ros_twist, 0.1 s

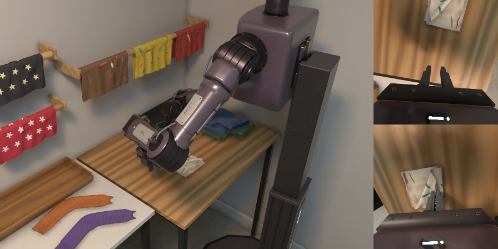R 413 -8 845, -21 7 -97, 95 -22 -22, 2. L 384 201 897, 5 -22 -97, -100 2 -5, 23. Base. Camera -287 1061 1822, 44 -72 -54, -84 -53 3

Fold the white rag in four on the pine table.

right_twist: {linear: {x: -0.018, y: 0.009, z: 0.018}, angular: {x: 0.00, y: -0.23, z: -0.05}}
right_gripper: {position: 0.000}
left_twist: {linear: {x: 0.000, y: 0.000, z: 0.000}, angular: {x: 0.00, y: 0.00, z: 0.00}}
left_gripper: {position: 0.023}
cmd_vel: {linear: {x: 0.000, y: 0.000}, angular: {z: 0.00}}
